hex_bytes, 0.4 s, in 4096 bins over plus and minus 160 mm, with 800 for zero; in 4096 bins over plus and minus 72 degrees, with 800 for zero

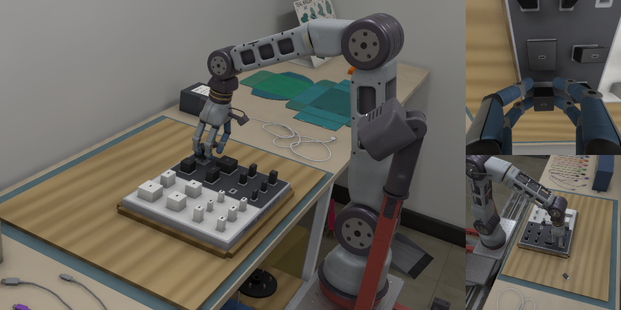R 17 701 1413, -8 100 5, -49 0 -87, 29, tips 18 -23 146, 18 23 146, -18 24 147, -18 -23 146. Base. Camera 789, 5 45 89, 99 -11 0

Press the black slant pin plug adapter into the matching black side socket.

80C7FD832800800800C4F80080080080080080080086F82380078C826800800800
